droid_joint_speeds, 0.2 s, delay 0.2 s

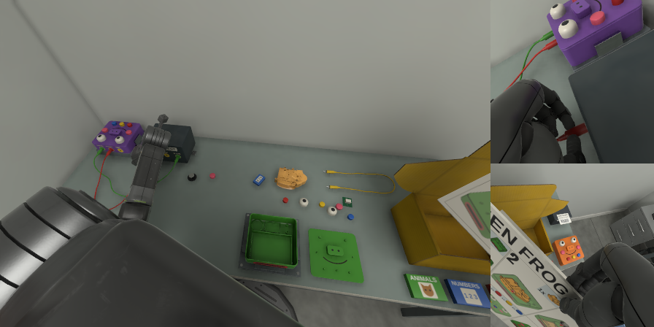R joints 161 67 -114 98 -80 115 -125, 318 -406 571, -19 11 -97, 84 -49 -23, 0, tips 16 41 124, 22 53 125, 4 51 124, -12 49 122, -27 51 108. L joints 2 23 29 93 -16 -92 86, 305 612 34, 17 7 -98, 40 -92 0, 1, tips 18 -35 106, 19 -56 108, 7 -45 63, -10 -43 56, -22 -42 51. Torso joints 378. Base. Head 30 52. Camera 56 37 664, 53 31 -79, 50 -87 0

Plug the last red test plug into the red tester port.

[0.00, 0.00, 0.00, 0.00, 0.00, 0.00, 0.00, 1.00, 0.000, 0.000, 0.000, 0.000, 0.000, 0.000, 0.000, 0.000, 0.000, 0.000, 0.000, 0.000, 0.000, 0.000, 0.000, 0.00, 0.00, 0.00, 0.00, 0.00, 0.00, 0.00, 1.00, 0.003, -0.017, -0.012, 0.007, 0.012, -0.007, 0.000, 0.000, 0.000, 0.000, 0.000, 0.000, 0.000, 0.000, 0.000, 0.000, 0.000, 0.000, 0.00, 0.00, 0.00]
